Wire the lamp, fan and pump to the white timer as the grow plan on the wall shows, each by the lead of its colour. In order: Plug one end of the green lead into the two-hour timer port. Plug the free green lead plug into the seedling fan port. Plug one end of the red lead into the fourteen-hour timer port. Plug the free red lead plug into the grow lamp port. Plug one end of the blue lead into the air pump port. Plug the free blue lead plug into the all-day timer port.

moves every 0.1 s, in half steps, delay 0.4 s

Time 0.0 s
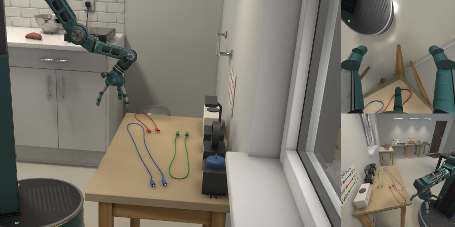C520 R443677774500600500595500531147t500416653i573542653m427542653e399595773

hold
B500500498
B500500492
B500500483
B500500473
R501500498 B500500465
B500500457
B500500451
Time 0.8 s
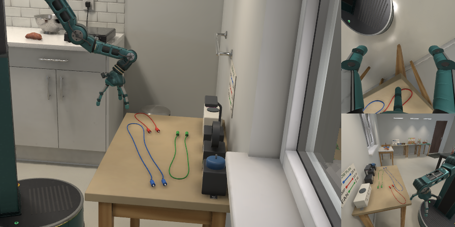C520 R443677771500600500596500528147t500416653i573542653m427542653e399595772

B500500444
R498500499 B500500438
B500500432
B500500427
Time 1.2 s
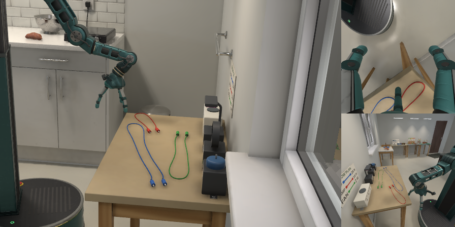C520 R443677759500600500598500517147t500416653i573542653m427542653e400595764

R501500498 B500500423
B500500421
B500500418
B500500417
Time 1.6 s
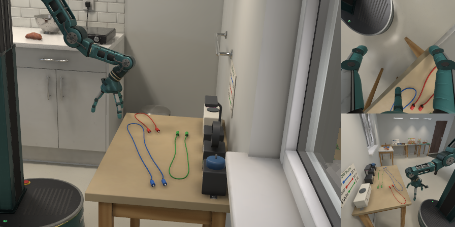C520 R440677737500600500600500498147t500416653i573542653m427542653e398595752

B500500416
B500500417
B500500418
B500500420
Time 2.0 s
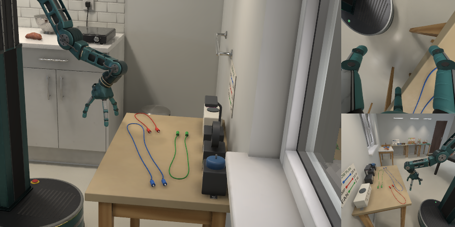C520 R431677713500600500596500473147t500416653i573542653m427542653e394595737

B500500423
B500500427
B500500432
B500500438
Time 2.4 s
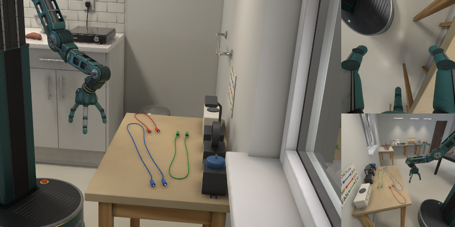C520 R414677689500600500586500448147t500416653i573542653m427542653e386595724

B500500444
B500500451
B500500458
R502500501 B500500466
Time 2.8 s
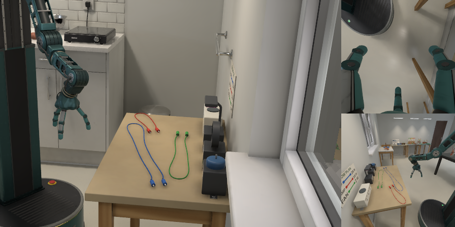C520 R400677677500600500575500434147t500416653i573542653m427542653e377595714

B500500474
R502498501 B500500483
R502498501 B500500491
B503500498
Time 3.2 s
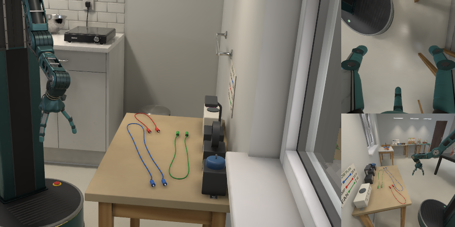C520 R388677669500600500566500425147t500416653i573542653m427542653e370595709

B512500500
B525500501
B538500501
R505506494 B548500501
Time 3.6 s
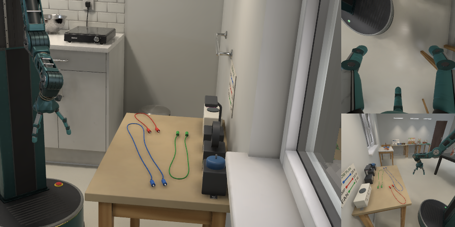C520 R385677667500600500563500423147t500416653i573542653m427542653e369595708

B555500500
B561500500
B564500500
B565500500
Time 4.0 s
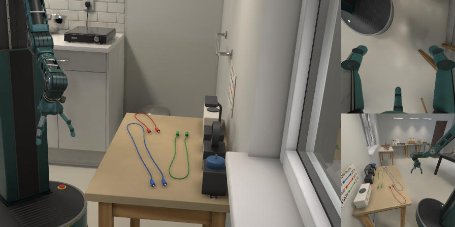C520 R394677656500600500563500423147t500416653i573542653m427542653e378595697

B563500500
B558500500
B551500500
B543500500
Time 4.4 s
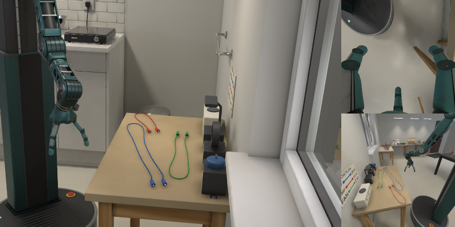C520 R412677635500600500563500423147t500416653i573542653m427542653e395595676

B532500501
B519500501
hold
hold
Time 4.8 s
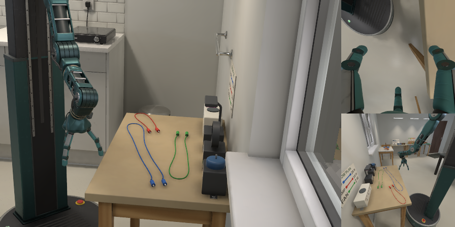C520 R426678617500600500563500423147t500416653i573542653m427542653e410595659

Rt500501500i499499500m501499500 B500500500
Rt500506500i492495501m508495501
Rt500525506i475486506m525486506
Rt500539507i474485505m526485505
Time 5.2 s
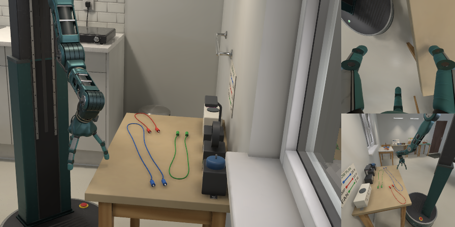C520 R430678614500600500564500423147t500416653i573542653m427542653e413595655

Rt500539505i474485503m526485503
Rt500543496i474485499m526485499
Rt500544487i474485497m526485497
Rt500543480i477487495m523487495
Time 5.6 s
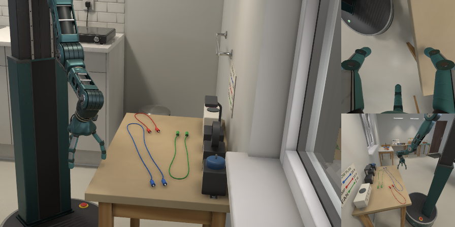C520 R430678614500600500564500423097t500445659i551529658m449529658e413595655

Rt500538473
Rt500531469
Rt500524473
Rt500516480
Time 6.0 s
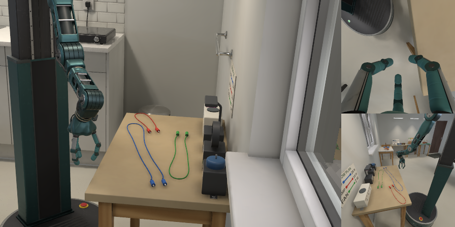C520 R429677614500600500564500423018t500498644i522513654m478513654e413595655

Rt500508486
R503500499
R511498496498502499500t500500494
R523494493495506496500t500499496
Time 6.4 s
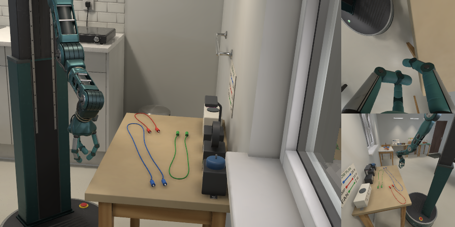C520 R429677614500600500564500423028t500527615i518510653m482510653e413595655

R537490491493510492500
R552488489490514489500
R570480487489518486500
R586474488488522483500
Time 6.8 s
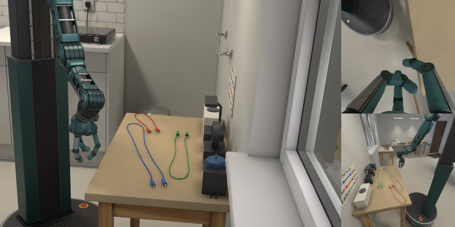C520 R432677613501600499562498422030t500529605i518510653m482510653e414594655

R595470492489526481500t500500501
R596468499493526479500
R597464507497526479500t500501502
R595462515501526479500
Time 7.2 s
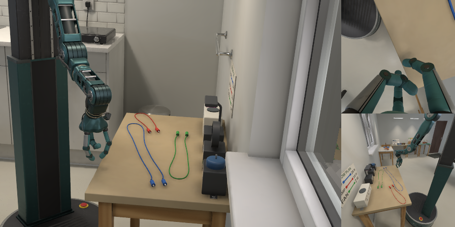C520 R447673611510599490551486415029t500529604i518510653m482510653e417594655

R591462524505528480500
R589462532509526482500
R587462542513526482500
R582462546517524484500
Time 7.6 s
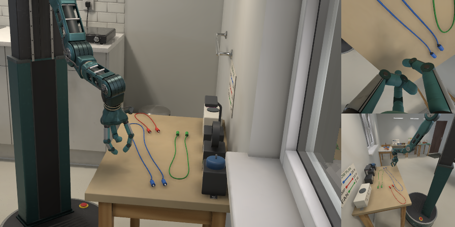C520 R468665612522596484530478407030t500529606i518510653m482510653e421593656

R576462554520524485500
R573460560524522487500
R567462568527520491500
R563462572530518492500
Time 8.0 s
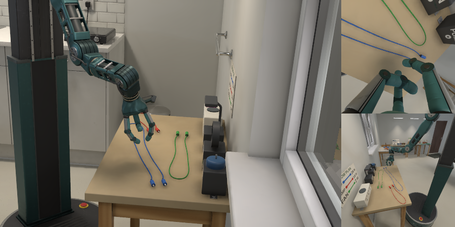C520 R486657621530594487509484402030t500530606i518510653m482510653e426592659

R557462576531516495500
R551462578532514498500
R544462579534514499500
R539460581535512501500
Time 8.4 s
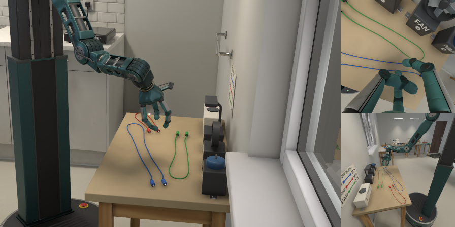C520 R501649635535593500492503400030t500530606i518510653m482510653e430591661

R534458581536508504500
R530456581536506504500
R525456581535506506500
R522456579536504508500
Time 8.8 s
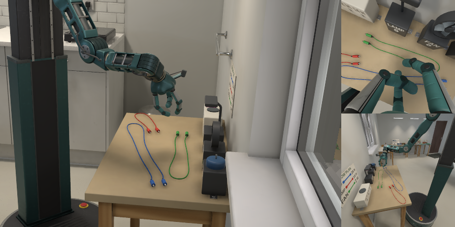C520 R511640653536591519482527405030t500530606i518510653m482510653e434591664

R517454575536502508500
R513456570533500509500
R508462557527500509500
R505468545522498506500
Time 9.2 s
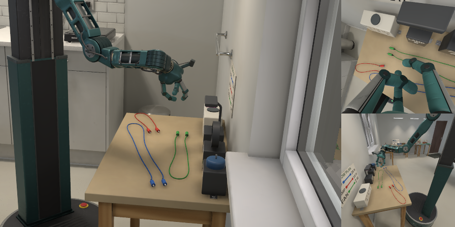C520 R517630671533585541476549416030t500530606i518510653m482510653e437590667

R502476532516498503500
R502482523512500503500
R500490513
R500498504
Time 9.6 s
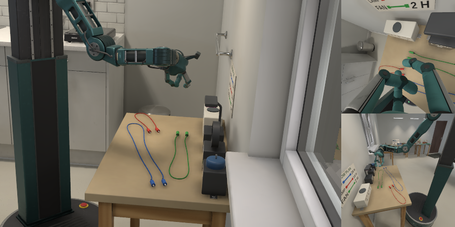C520 R518622685527577558473564428030t500530606i518510653m482510653e439589669

hold
hold
hold
R500506500
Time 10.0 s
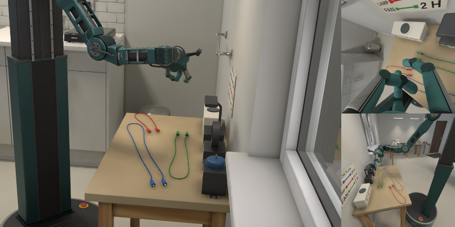C520 R519619688526575561471567431030t500530606i518510653m482510653e440589670

R500514500e501514498
R500526500e501528498
R498536499e501538498
R501544498e501538498
R500550500e501540498
